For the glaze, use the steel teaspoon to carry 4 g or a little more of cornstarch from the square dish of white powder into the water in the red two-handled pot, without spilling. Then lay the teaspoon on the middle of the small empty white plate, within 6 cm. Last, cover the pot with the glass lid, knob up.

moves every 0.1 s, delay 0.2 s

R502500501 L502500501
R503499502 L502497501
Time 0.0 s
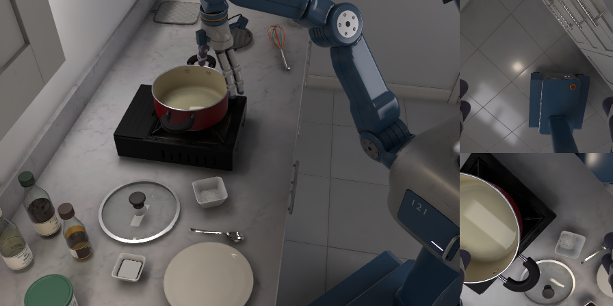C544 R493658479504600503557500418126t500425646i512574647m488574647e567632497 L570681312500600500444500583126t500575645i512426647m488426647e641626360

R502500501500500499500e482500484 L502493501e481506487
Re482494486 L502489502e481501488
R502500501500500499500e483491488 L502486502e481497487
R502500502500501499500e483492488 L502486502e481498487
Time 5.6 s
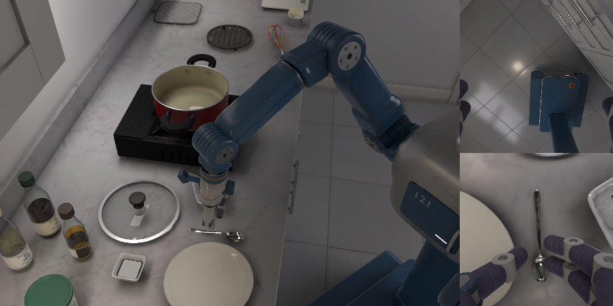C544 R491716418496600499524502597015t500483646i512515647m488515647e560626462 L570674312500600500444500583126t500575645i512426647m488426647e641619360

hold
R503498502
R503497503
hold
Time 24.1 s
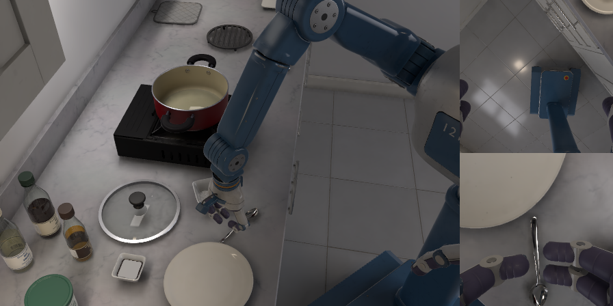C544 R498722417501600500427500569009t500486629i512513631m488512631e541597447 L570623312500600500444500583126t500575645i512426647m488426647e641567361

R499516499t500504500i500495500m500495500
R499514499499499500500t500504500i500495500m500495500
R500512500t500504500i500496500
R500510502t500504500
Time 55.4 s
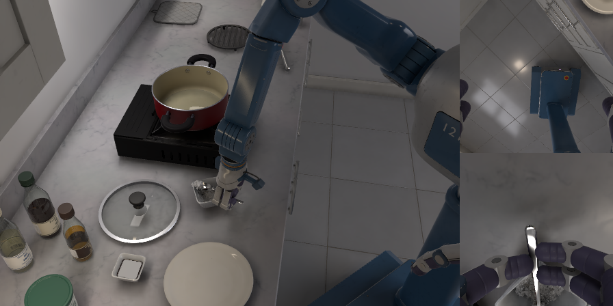C544 R501723437493599509448504415001t500489629i512507630m488507630e538595466 L570623312500600500444500583126t500575645i512426647m488426647e641567361

R505503503505500510500
R504502504503500505500
hold
hold
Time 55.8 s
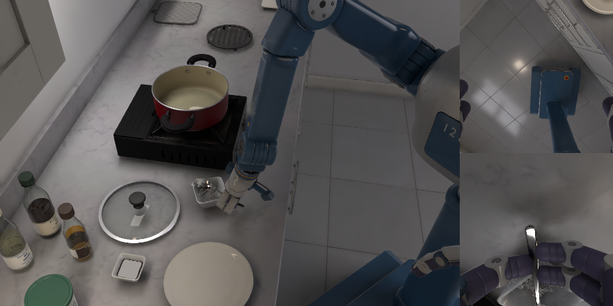C544 R501724437476595518447503415001t500489629i512507630m488507630e542593453 L570623312500600500444500583126t500575645i512426647m488426647e641567361

hold
hold
hold
R502501503
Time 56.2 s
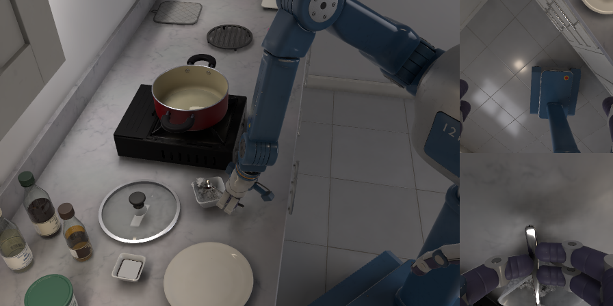C544 R501724437476595518447503415001t500489629i512507630m488507630e542593453 L570623312500600500444500583126t500575645i512426647m488426647e641567361

R502501503
R502501503
hold
hold
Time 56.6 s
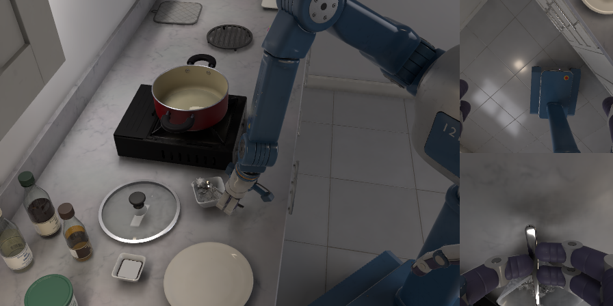C544 R501724437476595518447503415001t500489629i512507630m488507630e542593452 L570623312500600500444500583126t500575645i512426647m488426647e641567361

R500495505500501501500
R497488506500502500500
R493478507500503500500
R489470508500503499500
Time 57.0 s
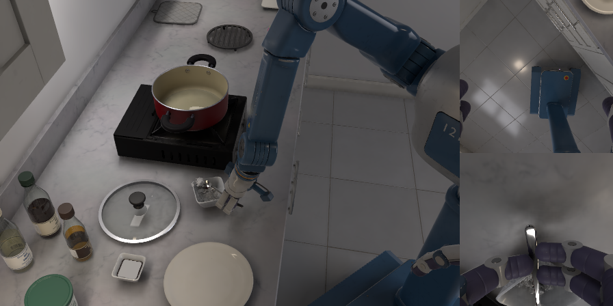C544 R500722437476595518446503416001t500489629i512507630m488507630e543592454 L570623312500600500444500583126t500575645i512426647m488426647e641567361

R484461509499504499500
R482456509499505499500
R480453509499506499500
R480453509499506499500
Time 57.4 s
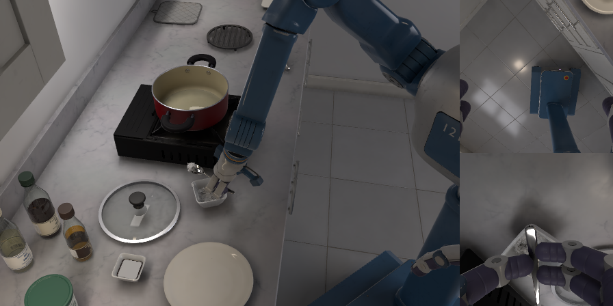C544 R493707439479596518442502419001t500489629i512507630m488507630e546585465 L570623312500600500444500583126t500575645i512426647m488426647e641567361

R480453511499506499500
R481455513500507499500
R483463519500508499500
R486472526499509499500
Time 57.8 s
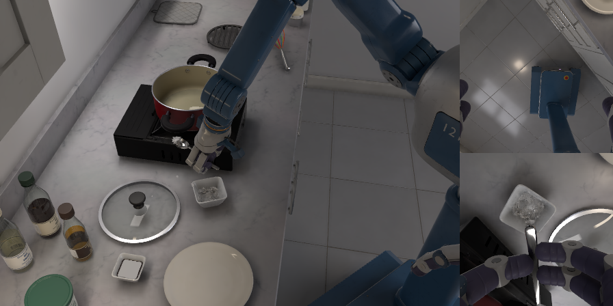C544 R484688442482597517435502424001t500489629i512507630m488507630e550581475 L570623312500600500444500583126t500575645i512426647m488426647e641567361

R490483535499510498500
R493492543499511498500
R494497549499513498500
R496500551500514498500
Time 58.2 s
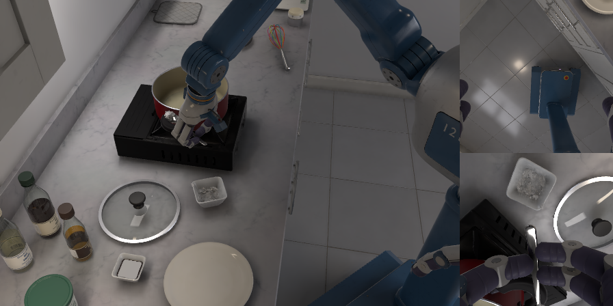C544 R479680454487598517426502433001t500489629i512507630m488507630e549584489 L570623312500600500444500583126t500575645i512426647m488426647e641567361

R497500551500513498500
R499499549499510497500
R502498545498505495500
R507496541498498492500
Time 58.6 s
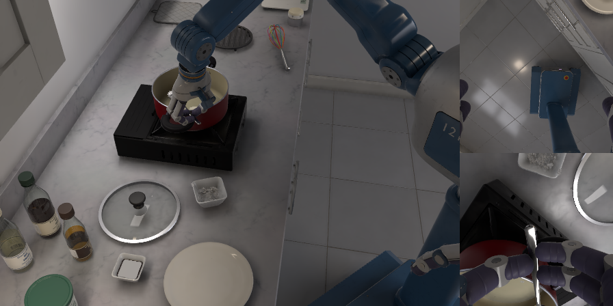C544 R476681472493599515416503446001t500489629i512507630m488507630e549594507 L570623312500600500444500583126t500575645i512426647m488426647e641567361

R513494533497489488500
R518492526496482484500
R520491521496477481500
R520490519496475480500
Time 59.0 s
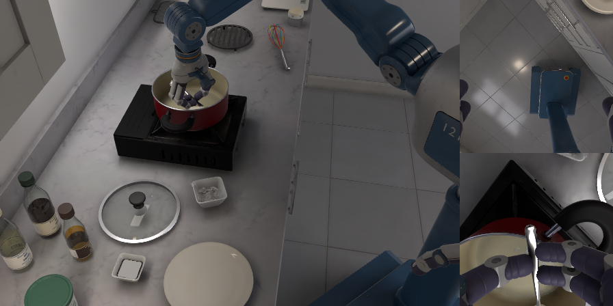C544 R478679483505599510422510439001t500489629i512507630m488507630e550601516 L570623312500600500444500583126t500575645i512426647m488426647e641567361

R518491518498474480500
R515491519500474480500
R513492519502474479500
R511492517503474479500
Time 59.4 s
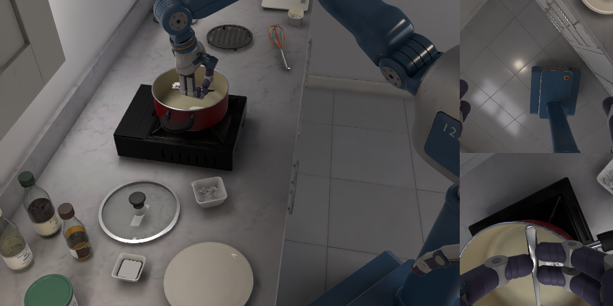C544 R484676490528595512454524415001t500489629i512507630m488507630e548602514 L570623312500600500444500583126t500575645i512426647m488426647e641567361

R510492516505474480500
R508493515507474481500
R507494514509474482500
R506494512511474482500
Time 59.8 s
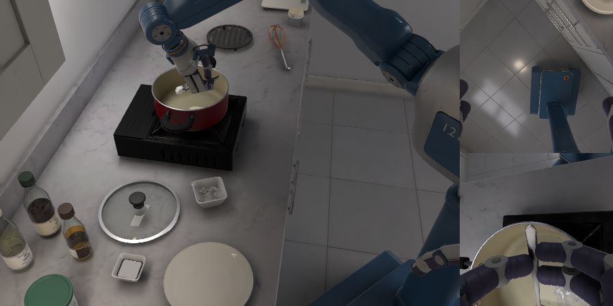C544 R487673497547581534503537407001t500489629i512507630m488507630e539601499 L569623312500600500444500583126t500575645i512426647m488426647e641567361

R504495511513475483500
R504496509514475485500
R504496507515475487500
R503497506516474488500
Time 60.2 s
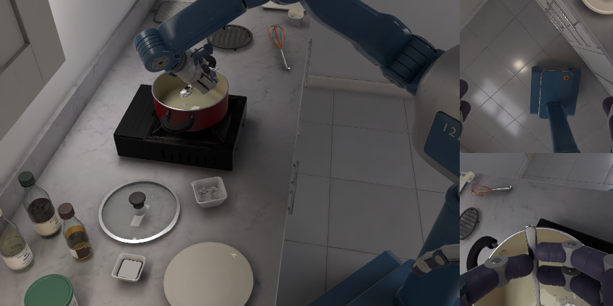C544 R487671501546561565546546424001t500489629i512507630m488507630e536602488 L569623312500600500444500583126t500575645i512426647m488426647e641567361

R503498505517475490500
R504499503518475491500
R505501502519474493500
R506501501519475495500
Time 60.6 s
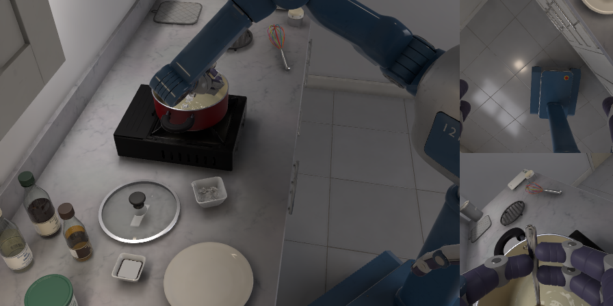C544 R487671502524536590576551460001t500489629i512507630m488507630e535600482 L570623312500600500444500583126t500575645i512426647m488426647e641567361

R506501501517478496500
R506501501515481497500
R505501502511486498500
R504500503508491499500
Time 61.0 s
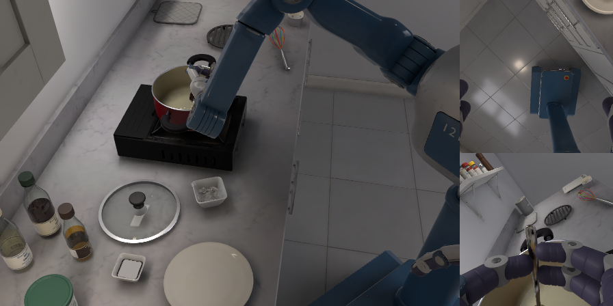C544 R487671501493512599586551500001t500489629i512507630m488507630e535600478 L570623312500600500444500583126t500575645i512426647m488426647e641567361

hold
hold
hold
R502498503500500500500
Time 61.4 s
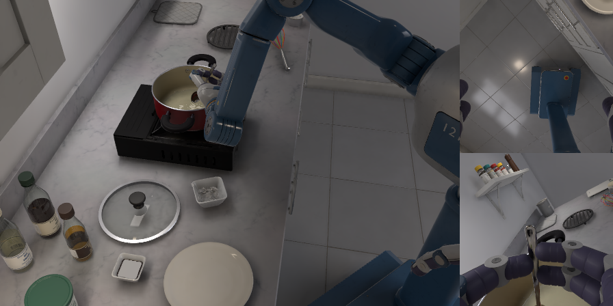C544 R488672501485505599586550511001t500489629i512507630m488507630e534601478 L570623312500600500444500583126t500575645i512426647m488426647e641567361

hold
hold
Rt500504497i500499500m500498499
hold
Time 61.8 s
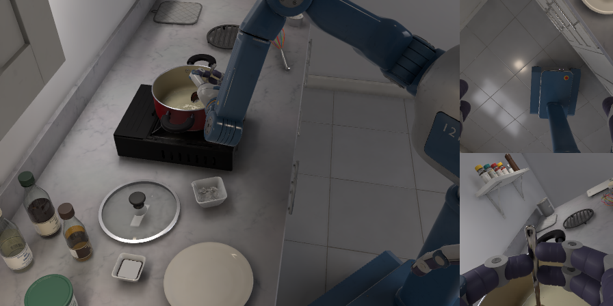C544 R487672501484505599586550511001t500489629i512507630m488507630e534601478 L570623312500600500444500583126t500575645i512426647m488426647e641567361

R503497503499502501500
R503496502496504501500
R502494502492508502500
R502492502488511504500
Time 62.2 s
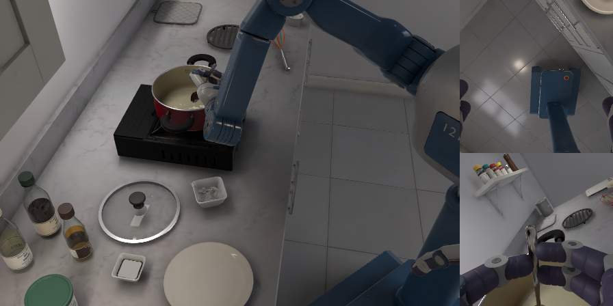C544 R488671501487508599586551508001t500489629i512507630m488507630e535600478 L570623312500600500444500583126t500575645i512426647m488426647e641567361

R503491501483515507500
R504491500480518509500
R505491499479520511500
R506492497480520512500
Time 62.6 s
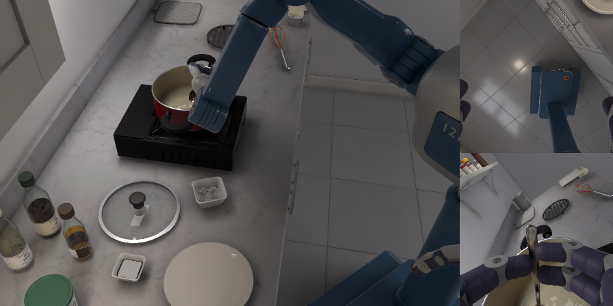C544 R488669500504529596580556479001t500489629i512507630m488508630e538596482 L570623312500600500444500583126t500575645i512426647m488426647e641567361

R507493495481520514500
R508495494483519516500
R509496492484519518500
R509497490486520519500
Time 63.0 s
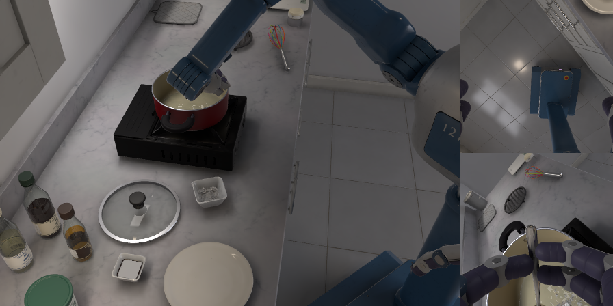C544 R490668497519554582561559447001t500489629i512508630m488508630e541593487 L570623312500600500444500583126t500575645i512426647m488426647e641567361

R507499486488519519500
R505501480490518519500
R503503470493516518500
R501505461495514516500
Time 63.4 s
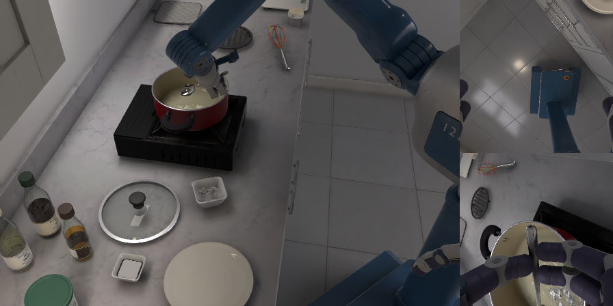C544 R492669490521574564527558423001t500489629i512508630m488508630e546590494 L570623312500600500444500583126t500575645i512426647m488426647e641567361

R499508454496513513500
R498510448497512511500
R500514447496512509500
R502519446495513508500
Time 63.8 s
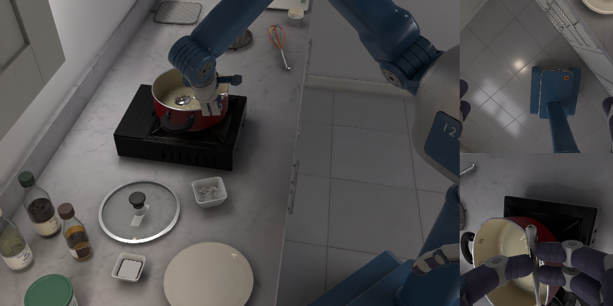C544 R491671473515582555499555417001t500489629i512508630m488508631e547585484 L570623312500600500444500583126t500575645i512426647m488426647e641567361

R504522448493515507500
R506525451492516506500
R507527451492517507500
R506527451492517507500
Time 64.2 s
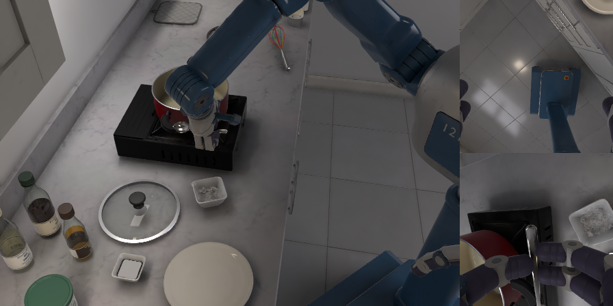C544 R491681447516588544473547416001t500489629i512508630m488508631e546587460 L570623312500600500444500583126t500575645i512426647m488426647e641567361

R506528450492517508500
R506528450492517508500
R506528449493517508500
R505528450493517509500
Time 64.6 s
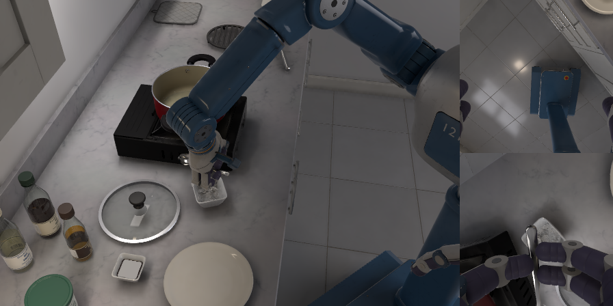C544 R493693425515594531448534422001t500489629i512508630m488508631e546592446 L570623312500600500444500583126t500575645i512426647m488426647e641567361

R504528451494517509500
R503530449494518510500
R503530449495518510500
R503529450495518510500
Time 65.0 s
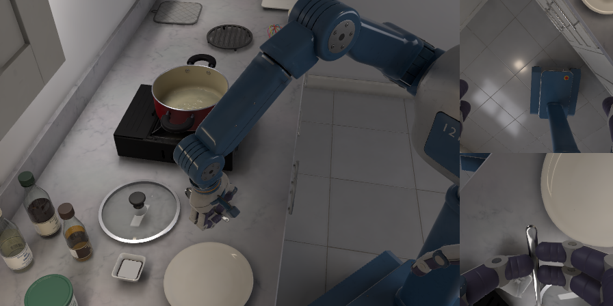C544 R493703406511597522429522434001t500489629i512508630m488508631e547598436 L570623312500600500444500583126t500575645i512426647m488426647e641567361

R503528453496517510500
R504525460497515509500
R505520471498511507500t500503498m500497498
R506515481499507505500
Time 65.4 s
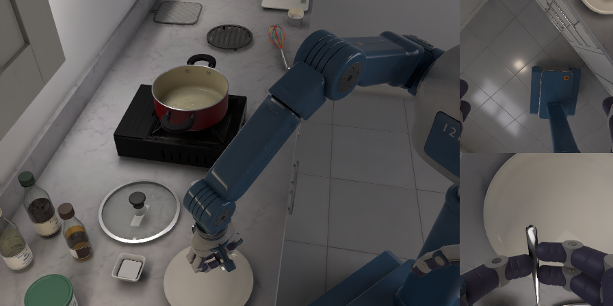C544 R493715386501599515412508453001t500489629i512508631m488508631e549609423 L570623312500600500444500583126t500575645i512426647m488426647e641567361

R505508491499504502500
hold
hold
R504500503
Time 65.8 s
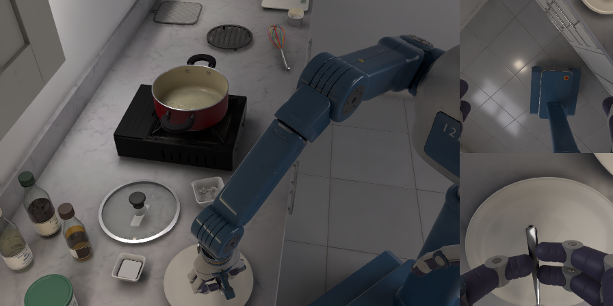C544 R493720378497599514407503463001t500489629i512508630m488508630e550616417 L570623312500600500444500583126t500575645i512426647m488426647e641567361

hold
hold
hold
R507501506501500500500
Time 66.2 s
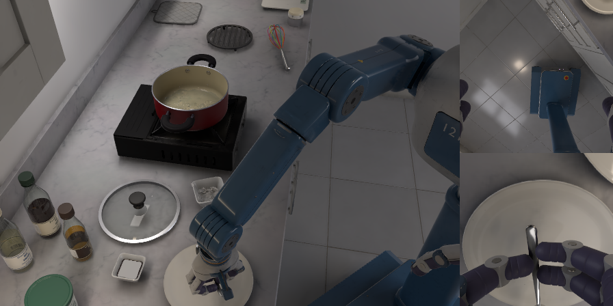C544 R492720377497599513407502463001t500489629i512508630m488508630e550617417 L570623312500600500444500583126t500575645i512426647m488426647e641567361

hold
hold
hold
R506505505
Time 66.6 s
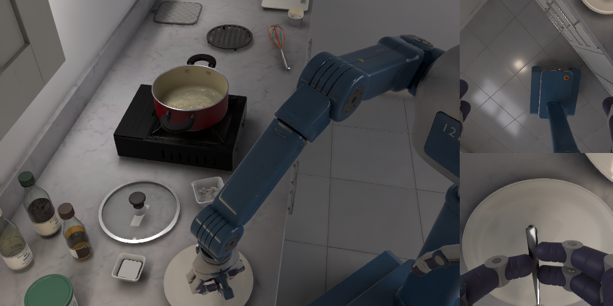C544 R492720377496599513407501463001t500489629i512508630m488508630e550616417 L570623312500600500444500583126t500575645i512426647m488426647e641567361

R506509505
R506515505500499498500
R505518505
R506520505
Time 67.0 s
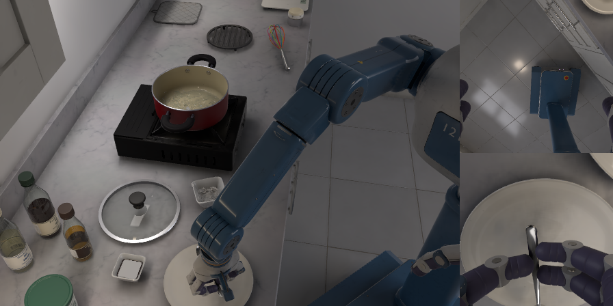C544 R492723377497599513407502462001t500489629i512508631m488508630e549619417 L570623312500600500444500583126t500575645i512426647m488426647e641567361

R506517505500500499500
R507514506500500499500
R507511506
R508508506
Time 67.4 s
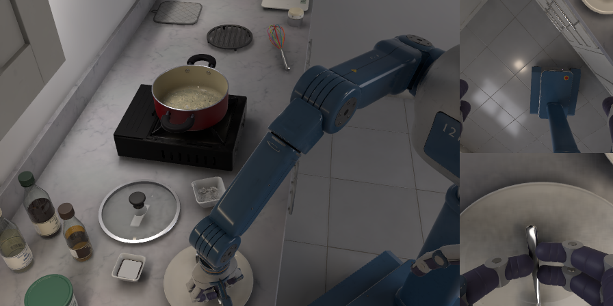C544 R492729377497599512407502462001t500489629i512508630m488508631e548624417 L570623312500600500444500583126t500575645i512426647m488426647e641567361

R508505507
R509504507
hold
hold
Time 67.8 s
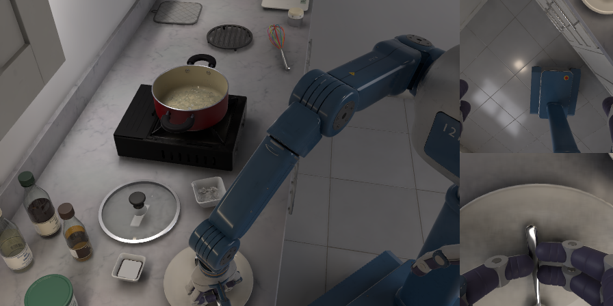C544 R491731377497599512407501462001t500489629i512508630m488508631e547625417 L570623312500600500444500583126t500575645i512426647m488426647e641567361

hold
hold
R510503508
R510503509
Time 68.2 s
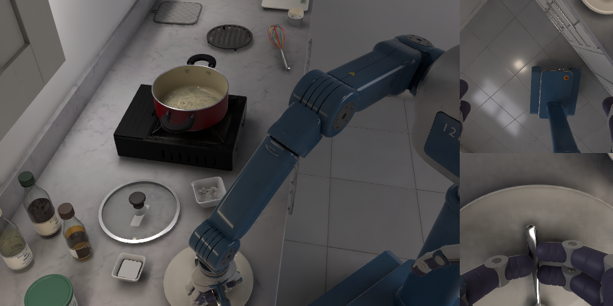C544 R491731377497599512407501462001t500489629i512508631m488508631e547625417 L570623312500600500444500583126t500575645i512426647m488426647e641567361

hold
hold
hold
Rt500503499i500498499
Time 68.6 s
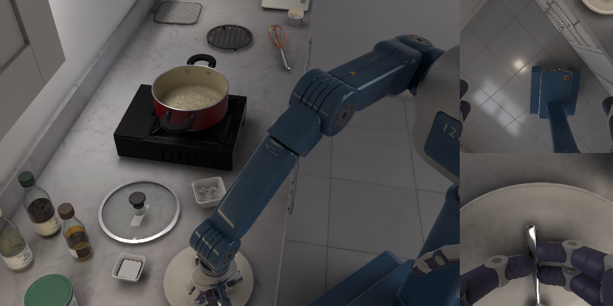C544 R492731377497599512407501462001t500489629i512508631m488508631e548625417 L570623312500600500444500583126t500575645i512426647m488426647e641567361

Rt500501500i500499500m500498499
Rt500501500i500499500m500499500
Rt500498500i500502500m500502500
Rt500496500i500505500m500505500
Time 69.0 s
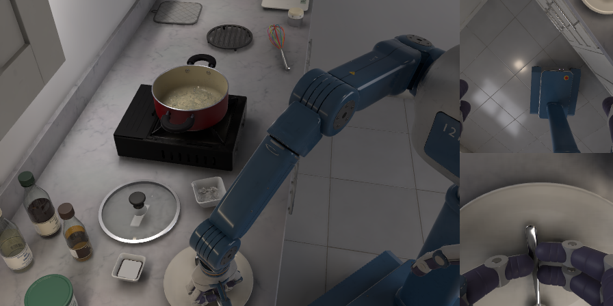C544 R492731377497599512407501462001t500489629i512507631m488508631e548625417 L570623312500600500444500583126t500575645i512426647m488426647e641567361

Rt500490500i500511500m500511500
Ri500511500m500511500
hold
hold
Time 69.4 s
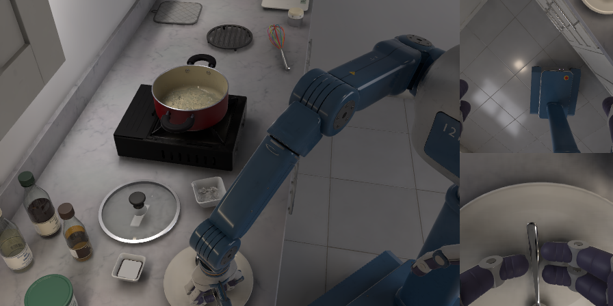C544 R492731377497599512407501462014t500483629i512514631m488514631e548625417 L570623312500600500444500583126t500575645i512426647m488426647e641567361

hold
hold
R509502507
R509500507
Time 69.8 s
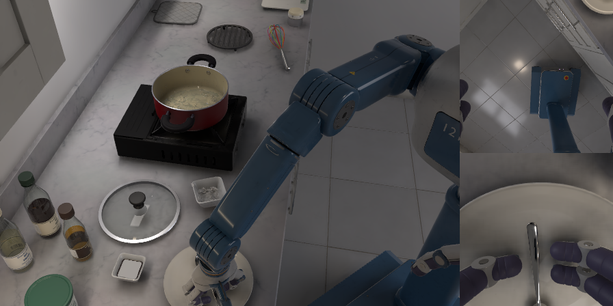C544 R492731377497599512407501462024t500479629i512520631m488520631e548625417 L570623312500600500444500583126t500575645i512426647m488426647e641567361

R509494507
R508485506
R508477506501500499500
R508470506
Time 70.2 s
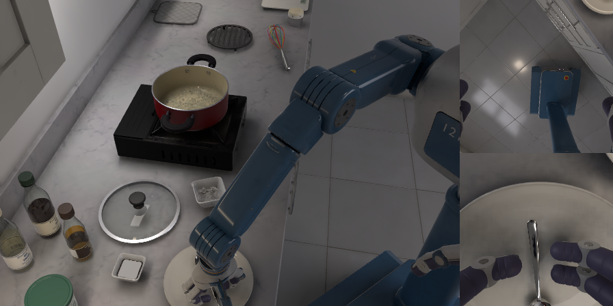C544 R491727377496599512407501462024t500479629i512520631m488520631e548622417 L569623312500600500444500583126t500575645i512426647m488426647e641567361

R508470506
R508478506
R508488506
R507497506
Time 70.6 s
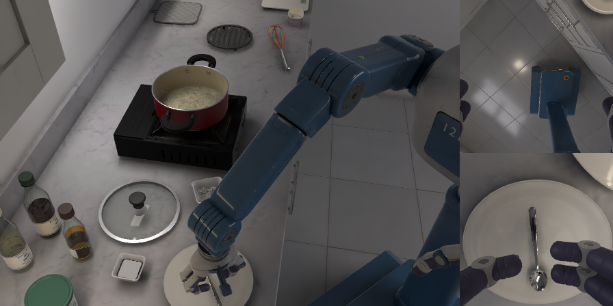C544 R491714377496599511407501462024t500479629i512520631m488520631e551613418 L570623312500600500444500583126t500575645i512426647m488426647e641567361

R506501505500500499500
R506502505
hold
hold
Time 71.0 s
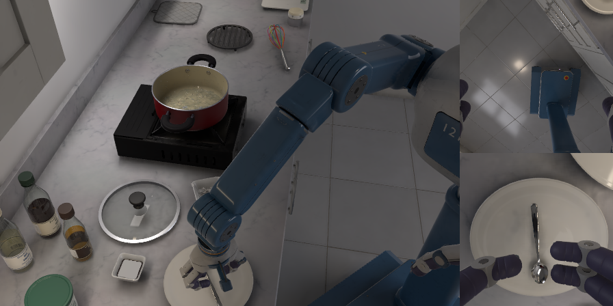C544 R492713377497599511407501462024t500479629i512520631m488520631e551612419 L569623312500600500444500583126t500575645i512426647m488426647e641567361

hold
hold
hold
hold
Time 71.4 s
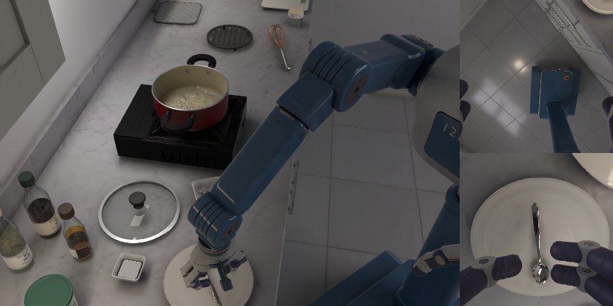C544 R492713377497599511407501462024t500479629i512520631m488520631e551612419 L570623312500600500444500583126t500575645i512426647m488426647e641567361

hold
Rt500499501i500501501m500501501
Rt500492509i500510509m500510509
Rt500473517i500529517m500529517
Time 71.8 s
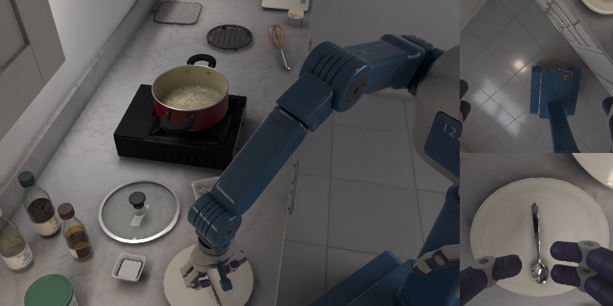C544 R492713377497599511407501462024t500479629i512520631m488520631e551612419 L570623312500600500444500583126t500575645i512426647m488426647e641567361

Rt500459516i500544515m500544515
Rt500461508i500538507m500538507
Rt500473500
Rt500486497i500513498m500513498
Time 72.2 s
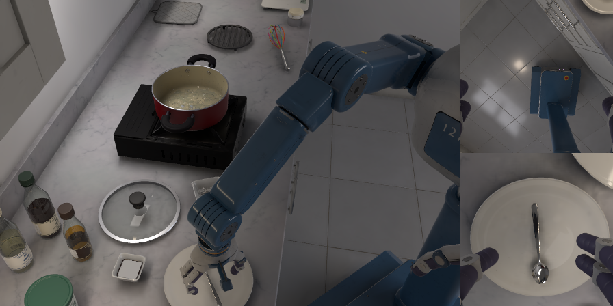C544 R492713377497599511407501462093t500446648i512555649m488556649e551612419 L570623312500600500444500583126t500575645i512426647m488426647e641567361

hold
Rt500497499m500504499
hold
hold
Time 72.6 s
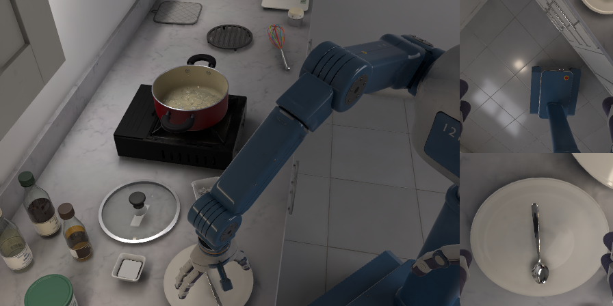C544 R492713377497599511407501462126t500426646i512574647m488574647e551612419 L570623312500600500444500583126t500575645i512426647m488426647e641567361

hold
hold
hold
hold
